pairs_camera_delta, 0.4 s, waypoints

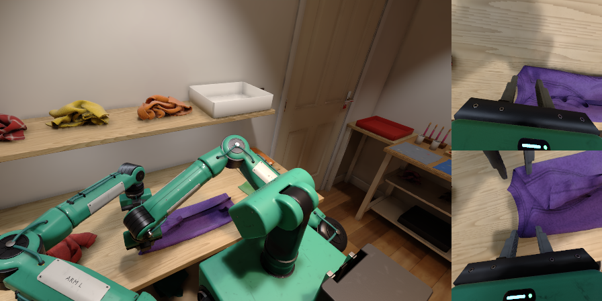R -287 334 806, -20 62 76, 90 -19 40, 36. L -342 273 900, -1 91 41, 90 -17 41, 36. Base. Camera 757, 7 -86 -51

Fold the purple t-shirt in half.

R: position x=+2 y=+18 z=+14 rotation rx=+1.0 ry=+1.5 rz=-1.0 | L: position x=+7 y=+17 z=+17 rotation rx=+1.2 ry=+1.4 rz=-2.8 | base forward=+0 left=+0 turn_left=+0.0
